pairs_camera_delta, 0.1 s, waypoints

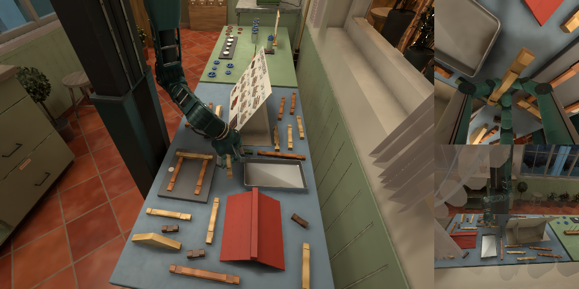R 37 58 786, 5 61 79, -100 2 5, 22, tips 0 -21 153, 16 9 152, -16 9 151. Base. Camera 666, -3 -70 -71

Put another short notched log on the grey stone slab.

position x=+1 y=-2 z=-26 rotation rx=-13.9 ry=-13.2 rz=-20.0 grip=-15 thumb thumb_x=+0 thumb_y=+5 thumb_z=-2 index index_x=-4 index_y=-3 index_z=-2 middle middle_x=+2 middle_y=-2 middle_z=-1 | base forward=+0 left=+0 turn_left=+0.0
